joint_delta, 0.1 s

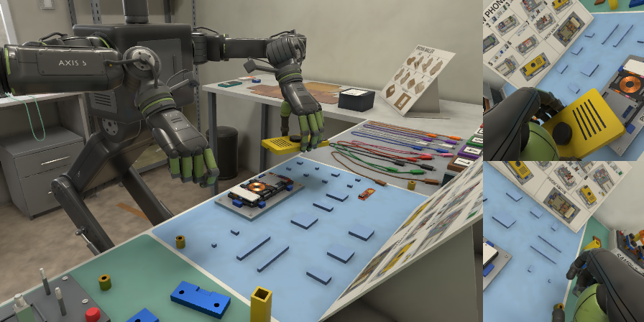R joints 108 73 -107 134 57 -75 78, 422 -277 101, 2 0 -100, 98 -19 2, 28, tips 16 17 107, 16 76 107, 6 43 74, -10 40 66, -21 39 60. L joints 90 34 -87 109 65 -67 50, 487 35 104, -2 -1 -100, -86 51 2, 67, tips 15 -7 124, 20 -90 125, 4 -90 126, -13 -90 122, -27 -85 109. Torso joints 327. Base. Camera 784 -699 388, -48 78 -40, 85 52 1

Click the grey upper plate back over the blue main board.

R502536503497514506458501t500500500i500501500m500500500r500500500l500500499 L488399486483424435655485t504438476i500536494m501521497r500510500 T502 B500500500
